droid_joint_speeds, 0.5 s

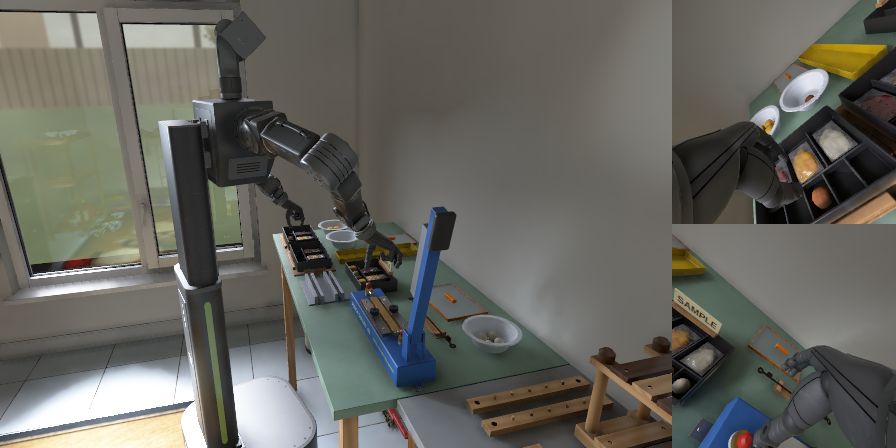R joints 17 87 -66 130 6 -55 100, 344 -358 142, 0 0 -100, 94 -34 0, 74, tips 13 -4 105, 20 83 106, 6 83 105, -9 34 55, -18 33 50. L joints 18 74 -70 120 1 -39 75, 355 279 81, 0 0 -100, -98 20 0, 18, tips 13 -18 105, 13 -61 106, 5 -37 62, -8 -34 55, -18 -33 50. Torso joints 865. Base. Camera -322 -1288 652, 46 83 -32, 87 -49 -2

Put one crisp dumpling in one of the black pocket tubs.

[0.00, 0.00, 0.00, 0.00, 0.00, 0.00, 0.00, 0.08, 0.000, 0.000, 0.000, 0.000, 0.000, 0.000, 0.000, 0.000, 0.000, 0.000, 0.000, 0.000, 0.000, 0.000, 0.000, -0.08, -0.16, 0.00, -0.14, -0.16, 0.00, 0.06, 0.77, 0.000, 0.000, 0.000, 0.000, 0.000, 0.000, 0.000, 0.000, 0.000, 0.000, 0.000, 0.000, 0.000, 0.000, 0.000, 0.000, 0.000, 0.000, 0.000]
